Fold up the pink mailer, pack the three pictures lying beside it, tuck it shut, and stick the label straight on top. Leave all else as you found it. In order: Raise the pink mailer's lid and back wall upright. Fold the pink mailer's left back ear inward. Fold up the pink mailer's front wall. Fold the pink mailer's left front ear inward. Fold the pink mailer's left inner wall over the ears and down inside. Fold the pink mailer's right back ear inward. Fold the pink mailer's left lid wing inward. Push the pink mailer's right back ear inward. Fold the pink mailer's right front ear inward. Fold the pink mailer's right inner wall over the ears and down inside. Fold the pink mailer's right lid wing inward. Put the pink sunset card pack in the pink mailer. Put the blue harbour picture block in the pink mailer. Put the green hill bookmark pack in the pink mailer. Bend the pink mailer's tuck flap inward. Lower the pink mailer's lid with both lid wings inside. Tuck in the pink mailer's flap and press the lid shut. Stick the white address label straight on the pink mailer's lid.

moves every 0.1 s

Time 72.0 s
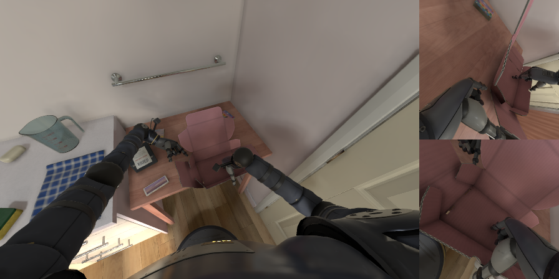C552 R525665325512595471464531588071t515488623i515604624m506543575r490541566l479539560e593622272 L462654342559529425450440438072t515512623i515394624m506456575r490460566l479461560e425598291 E490552

R502510500495495498500i504514494
R504510501495491498500
R505510501495487498500
R507509501495484497500i503505498
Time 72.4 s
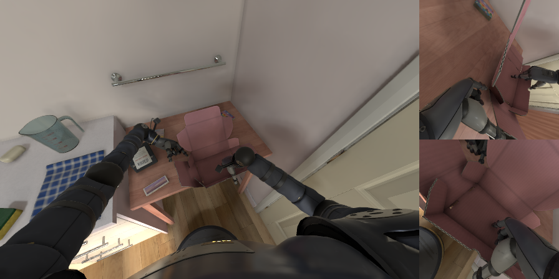C552 R526665325515595473454531583075t515488623i516614620m506543575r490541566l479539560e596620273 L462654342559529425450440438072t515512623i515394624m506456575r490460566l479461560e425598290 E490552

R507508501495483497500i503502499 L500501501
R507509502495482497500i503499500
R506509502496482497500i503496502
R506509502495482497500i504494503
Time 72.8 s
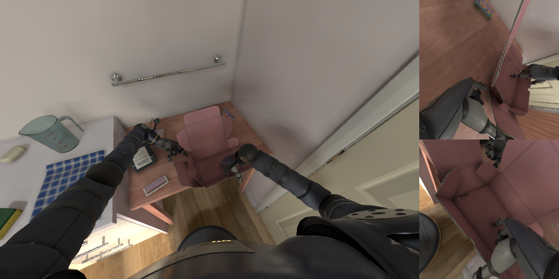C552 R529665328522595478435531569076t515488623i514616619m506543575r490541566l479539560e600616276 L462654342559529425450440438072t515512623i515394624m506456575r490460566l479461560e425598290 E490552

R506509502495482497500i504492504
R505509502495482497500i505490505
R505509502495482496500i505489505
R506509502496481496500i506488506
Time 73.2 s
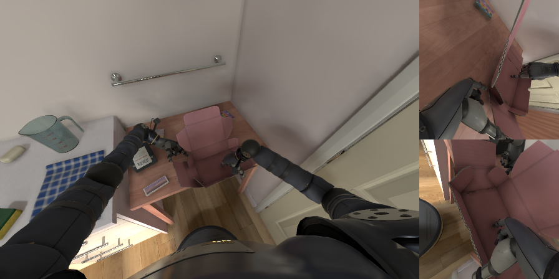C552 R531665330527595485420531551076t517487623i513613620m506543575r490541566l479539560e602613280 L462654342559529425450440438072t515512623i515394624m506456575r490460566l479461560e425598290 E490552

R506509502496481496500t497501500i506487505
R506510503496482496500i506487505
R507510503496484496500t494502500i507488504
R507511502496487496500t493502500i506489504
